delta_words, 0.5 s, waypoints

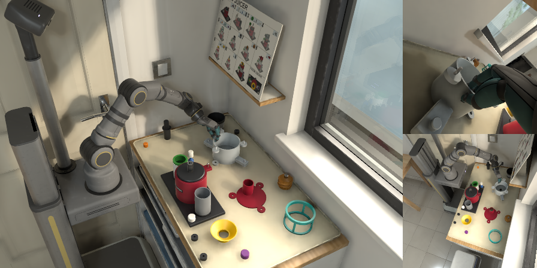R 58 1097 1355, 24 96 -16, 80 -29 -53, 0, tips 12 36 104, 18 44 105, 3 45 106. Base. Camera 1177, 0 62 78, 100 0 0

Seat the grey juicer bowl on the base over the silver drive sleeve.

R left 3 up 114 tipaway 3 ccw 5 tipleft 3 open 1t508539471i497474482m502484490 B500500500
